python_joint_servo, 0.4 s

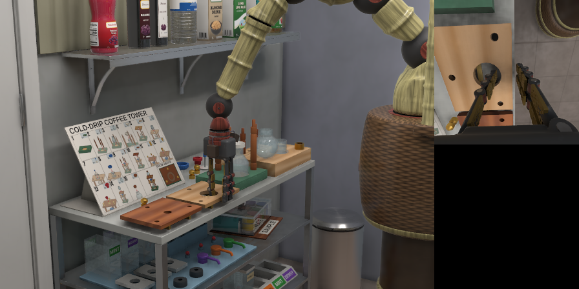R joints -25 45 27 82 0 25 -58, 580 259 33, 0 0 -100, -99 12 0, 43. Torso joints 275. Base. Camera -282 1963 657, 44 -87 -24, -89 -45 0
arm.servo_j([-0.438, 0.792, 0.469, 1.432, 0.006, 0.445, -1.017])
arm.gripper.move(0.043)
torso.move(0.275)
base.move(0.000, 0.000, 0.000)

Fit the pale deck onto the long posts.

arm.servo_j([-0.438, 0.797, 0.469, 1.428, 0.005, 0.443, -1.017])
arm.gripper.move(0.016)
